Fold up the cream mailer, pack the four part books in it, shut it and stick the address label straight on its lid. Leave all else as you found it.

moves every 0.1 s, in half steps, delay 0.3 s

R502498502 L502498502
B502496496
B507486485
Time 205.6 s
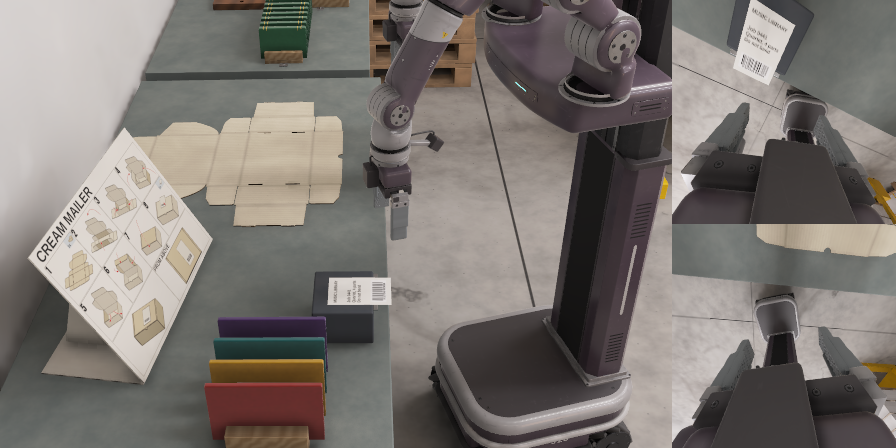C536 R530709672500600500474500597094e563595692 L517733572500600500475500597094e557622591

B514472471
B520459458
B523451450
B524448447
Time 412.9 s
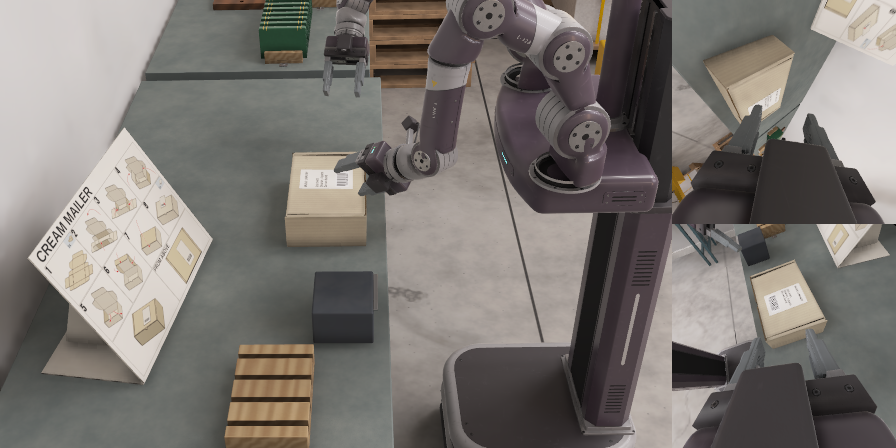C536 R495729691486562423402500519060e547646712 L499732608436554555436423501060e553634579

hold
hold
hold
hold
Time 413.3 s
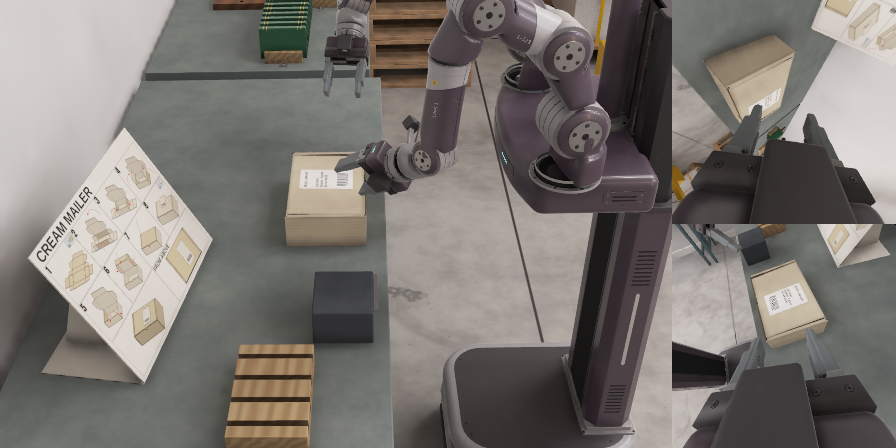C536 R495729691486562423402500519060e547646712 L499732608436554555436423501060e553634579

hold
hold
hold
hold
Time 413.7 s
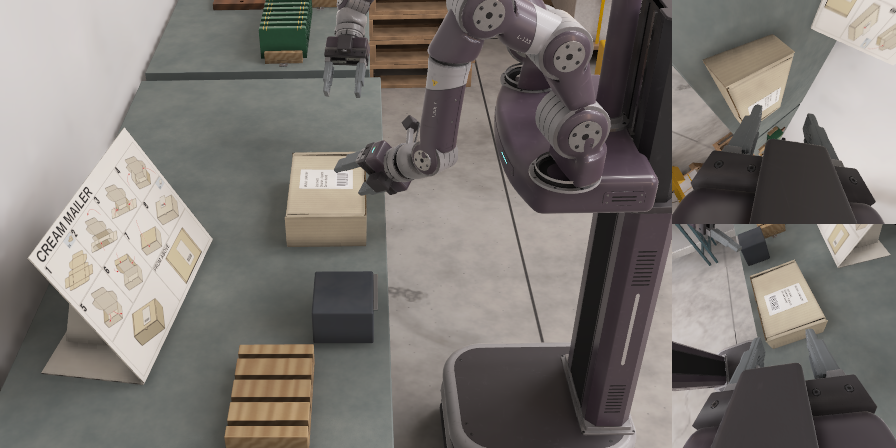C536 R495729691486562423402500519060e547646712 L499732608436554555436423501060e553634579

hold
hold
hold
hold
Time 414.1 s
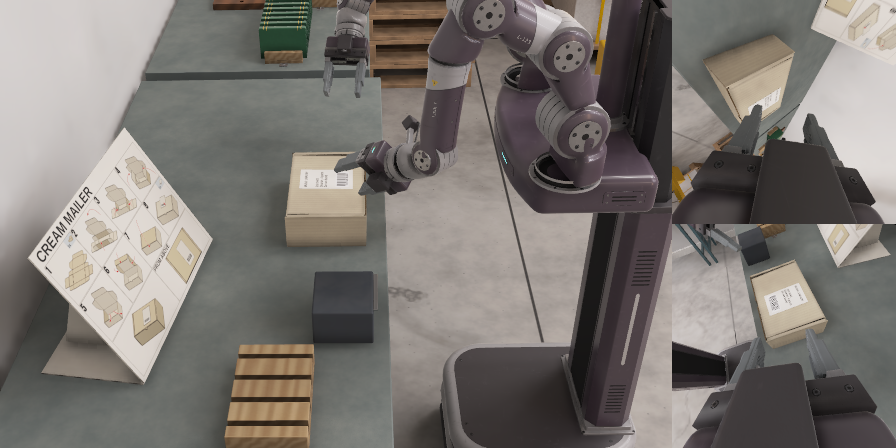C536 R495729691486562423402500519060e547646712 L499732608436554555436423501060e553634579

done
